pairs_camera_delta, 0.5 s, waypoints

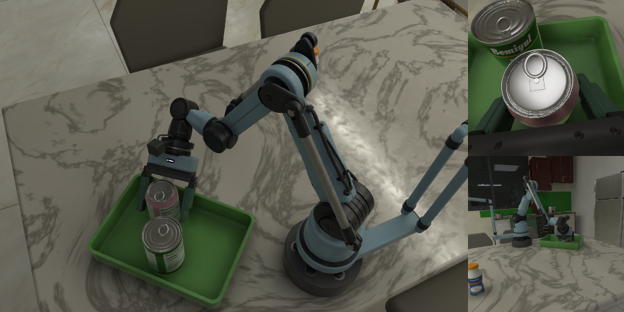R -149 114 886, -22 97 5, -97 -22 13, 82. Camera 829, 4 -61 -79

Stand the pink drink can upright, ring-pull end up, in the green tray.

position x=+1 y=-11 z=-7 grip=+12
